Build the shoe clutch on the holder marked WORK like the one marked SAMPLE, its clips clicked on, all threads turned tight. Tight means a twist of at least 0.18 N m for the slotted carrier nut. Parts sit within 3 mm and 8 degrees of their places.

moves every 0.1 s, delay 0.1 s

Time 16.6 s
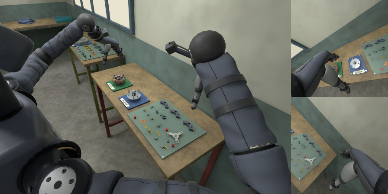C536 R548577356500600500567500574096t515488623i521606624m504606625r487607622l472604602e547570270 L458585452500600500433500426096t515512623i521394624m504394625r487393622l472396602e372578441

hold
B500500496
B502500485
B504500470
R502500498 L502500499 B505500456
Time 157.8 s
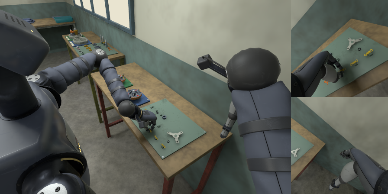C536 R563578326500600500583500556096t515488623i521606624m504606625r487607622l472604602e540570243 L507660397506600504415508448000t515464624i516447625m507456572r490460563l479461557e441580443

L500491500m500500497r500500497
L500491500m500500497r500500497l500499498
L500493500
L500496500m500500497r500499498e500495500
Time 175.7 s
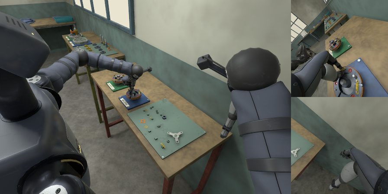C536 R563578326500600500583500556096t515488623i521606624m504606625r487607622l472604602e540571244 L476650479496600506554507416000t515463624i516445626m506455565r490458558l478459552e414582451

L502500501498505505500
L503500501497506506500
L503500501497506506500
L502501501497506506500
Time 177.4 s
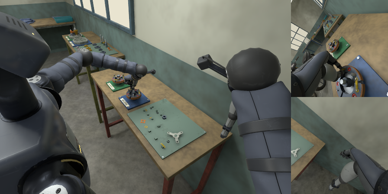C536 R563578326500600500583500556096t515488623i521606624m504606625r487607622l472604602e540571244 L476650479483599500548508412000t515463624i516445626m506455565r490458558l478459552e419582450

L497500498503497494500
L498500498503498495500
L498500499503498495500e494496502
L499500499503497496500
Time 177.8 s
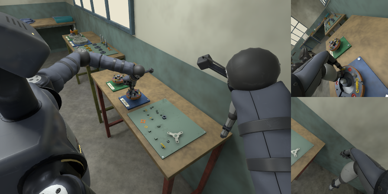C536 R563578326500600500583500556096t515488623i521606624m504606625r487607622l472604602e541571244 L476650479492600505552508415000t515463624i516445626m506455565r490458558l478459552e415582451

L499500499503497496500
L499500500502501497500
L499500500501505499500
L500500501
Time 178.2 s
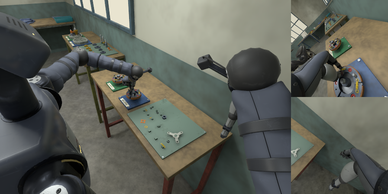C536 R563578326500600500583500556096t515488623i521606624m504606625r487607622l472604602e541571244 L475650479496600508552509415000t516463624i516446626m506455565r490458558l478459552e413582451

L501500501500500500500t501492498i502510497
hold
hold
hold
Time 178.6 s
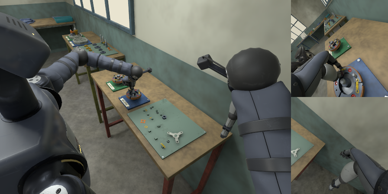C536 R563578326500600500583500556096t515488623i521606624m504606625r487607622l472604602e541571244 L476650479496600508552509415000t515463625i517446626m506455565r490458558l478459552e413582451

hold
hold
Lt500496499i500505499
Lt501500500i499500500
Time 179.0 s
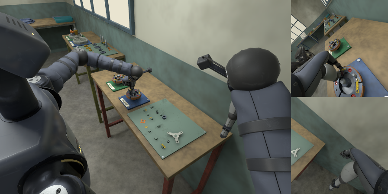C536 R563578326500600500583500556096t515488623i521606624m504606625r487607622l472604602e541571244 L476650479496600508552509415000t515463625i517446626m506455565r490458558l478459552e413582451

Lt500502500i500499500
Lt500503500i500498500
Lt500504500i500496500
Lt500505499i499491499m500501502r500500502l500501502
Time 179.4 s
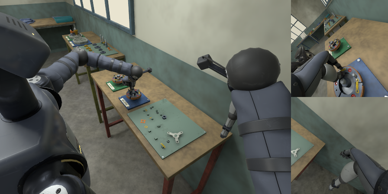C536 R563578326500600500583500556096t515488623i521606624m504606625r487607622l472604602e541571244 L476650479496600508552509415001t515466625i517446626m506455565r490458558l478459552e413582451

Li499490498m500501505r500500503l501502503
Lt500500499i499494498m500501507r500500504l501503503
Lt500499501i500498500m500502504r500502506l501502503
Li500501501m500501503r500502504l500501503
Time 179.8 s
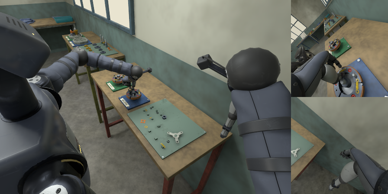C536 R563578326500600500583500556096t515488623i521606624m504606625r487607622l472604602e541571244 L476650479496600508552509415006t515468624i516437625m506457571r490458562l479462555e413582451

Lt500499501m500500502r500502504l500500502
Lr500500502l500500502
L500499500m500499502
L500497500
L500488500t500501500i500499500l500499501
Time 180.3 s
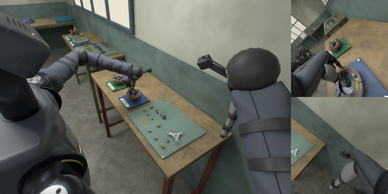C536 R563578326500600500583500556096t515488623i521606624m504606625r487607622l472604602e541571244 L476650479496600508552509415004t515467625i516439626m506457573r490460566l479462558e413582451

L500476500
L503472492500506500500m500500501
L508477480500518500500
L512486471500528500500
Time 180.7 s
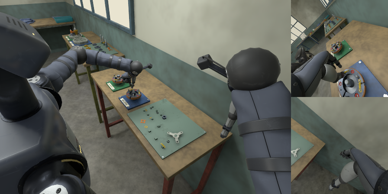C536 R563578326500600500583500556096t515488623i521606624m504606625r487607622l472604602e541571244 L477640476497600508545509411005t515468625i516438626m506457574r490460566l478461559e410578452

L514494468500534500500e484495501
L514500468499536500500e483496501
L514502469499536500500e485496500
L513503470500536500500
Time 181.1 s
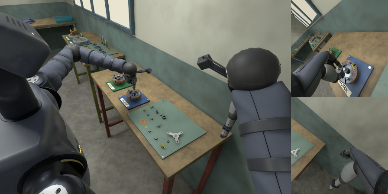C536 R563577326500600500583500556096t515488623i521606624m504606625r487607622l472604602e540571243 L483638463501600508496508400006t515468625i516438626m506457574r490460566l478461559e404576452

L513502471500536500500
L512501472499536500500
L511502473499536500500
L512503474499537499500e483500499
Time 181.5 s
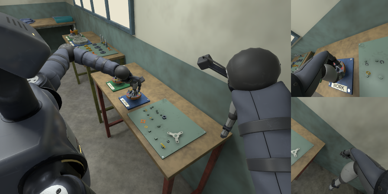C536 R563578326500600500583500556096t515488623i521606624m504606625r487607622l472604602e541571244 L488639451504600507450508414006t515468625i516438626m506457575r490460566l478461559e398577452

L512503475499537499500
L511503476500536500500
L511504476500536500500
L511505476499536500500
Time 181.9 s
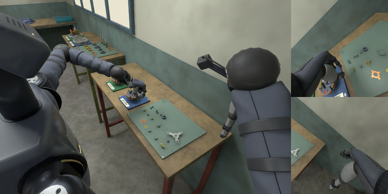C536 R563578326500600500583500556096t515488623i521606624m504606625r487607622l472604602e541571244 L494640440507600504412508453006t515468625i516438626m506457575r490460566l478461559e393577451

L511504476499536500500e509493500
L512504476499536500500
L512503477500535500500
L512503478500535500500
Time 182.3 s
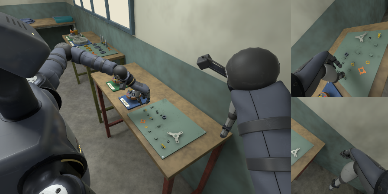C536 R563578326500600500583500556096t515488623i521606624m504606625r487607622l472604602e541571244 L499642428507600499401507512006t515468625i516438626m506457575r490460566l478461559e398575452

L512504477500536500500
L511504476500537500500
L511503475499537500500
L512503474499537500500
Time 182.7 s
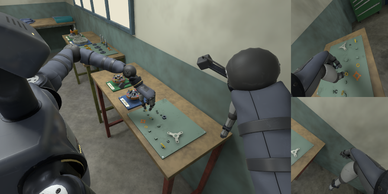C536 R563578326500600500583500556096t515488623i521606624m504606625r487607622l472604602e541571244 L504644417505600496421507561006t515468625i516438626m506457575r490460566l478461559e411580452

L512504474500537500500e541512493
L512504474500537499500e546509489
L513504474500537499500
L513504473500537500500
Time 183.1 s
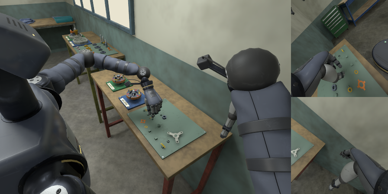C536 R563578326500600499583500556096t515488623i521606624m504606625r487607622l472604602e541571244 L509645407503600493459507591006t515468625i516438626m506457575r490460566l478461559e425584449

L513505473500536500500
L513504472500536500500e551504471
L513504471501537500500e552501465
L514504470501536500500e550502460
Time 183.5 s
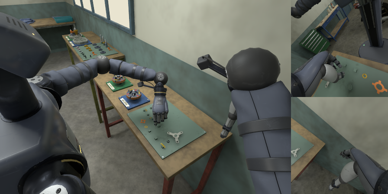C536 R563578326500600499583500556096t515488623i521606624m504606625r487607622l472604602e540571244 L515647394498600492521508598006t515468625i516438626m506457575r490460566l478461559e453588435

L515505468501536500500e548504454
L514505469500534499500e542504453
L513505471500530500500e536503452
L511507475501523500500
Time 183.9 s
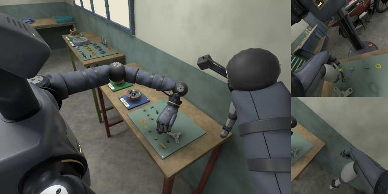C536 R563578326500600500583500556096t515488623i521606624m504606625r487607622l472604602e541571244 L522649381495600494567508574006t515468625i516438626m506457575r490460566l478461559e471589415

L508511481500514499500
L505511488500506499500
L502507496500502500500
L500503500
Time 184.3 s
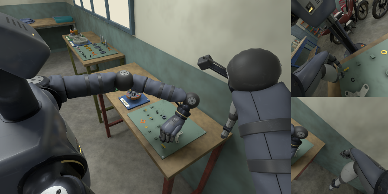C536 R563578326500600500583500556096t515488623i521606624m504606625r487607622l472604602e541571244 L525653373494600496579507561006t515468625i516438626m506457575r490460566l478461559e476592406

hold
hold
hold
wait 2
L496504499
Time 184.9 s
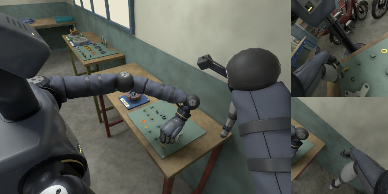C536 R563578326500600500583500556096t515488623i521606624m504606625r487607622l472604602e541571244 L525654373494600495580507560006t515468625i516438626m506457575r490460566l478461559e476592405

L492509498e494509508
L493511498e494511506
L496510499
L498509500
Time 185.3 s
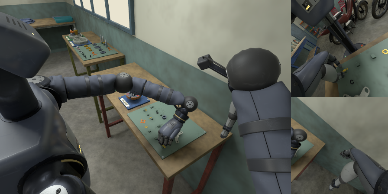C536 R563578326500600500583500556096t515488623i521606624m504606625r487607622l472604602e540571244 L522657373494600495580507560006t515468625i516438626m506457575r490460566l478461559e475596407

L499507500
L500505500
L500504500
hold
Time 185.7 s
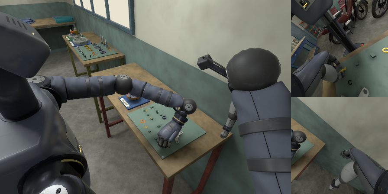C536 R563578326500600500583500556096t515488623i521606624m504606625r487607622l472604602e540571244 L522660373494600495580507560006t515468625i516438626m506457575r490460566l478461559e474597407

L499501500
Lt500494500i500505500
Lt500493500i500506500
Li500506500
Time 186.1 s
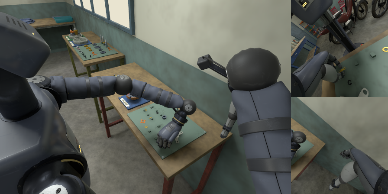C536 R563578326500600500583500556096t515488623i521606624m504606625r487607622l472604602e540571244 L522661373494600495580507560002t515466625i516440626m506457575r490460566l478461559e474597407

Lt500493500i501506500
Lt500497499
L500498500t500493498i501506498m500500499r500500499
L500496500t500490496i501509496m500500497r500500497l501500497
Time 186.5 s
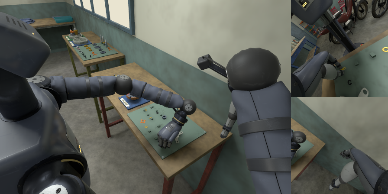C536 R563578326500600500583500556096t515488623i521606624m504606625r487607622l472604602e540571244 L522661373494600495580507560000t515462626i516443627m506457575r490460566l478461559e474597407

L500493500t501490496
L500492500t501489497i501510497m500500497r500500497
L500491500m500500497r500500497l501499498
L500491500m500500497l500499498
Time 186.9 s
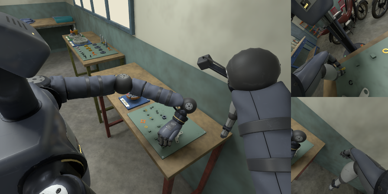C536 R563578326500600500583500556096t515488623i521606624m504606625r487607622l472604602e540571244 L522658373494600496580507560000t515461625i516444626m506457571r490460563l479461556e474596408

L500493500
L500496500t502490497m500500497r500500497l500500498
hold
hold
